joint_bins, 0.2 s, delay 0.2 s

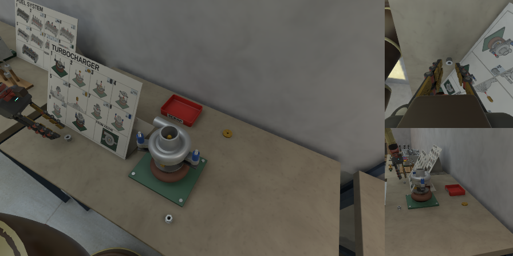R joints -31 43 49 62 -35 49 -29, 541 170 61, -1 -51 -86, 100 -3 0, 36. Torso joints 411. Base. Camera 115 -308 672, 63 -4 -78, 5 -99 9

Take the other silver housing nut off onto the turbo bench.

128 127 128 129 128 128 128 70 128 128 128 128
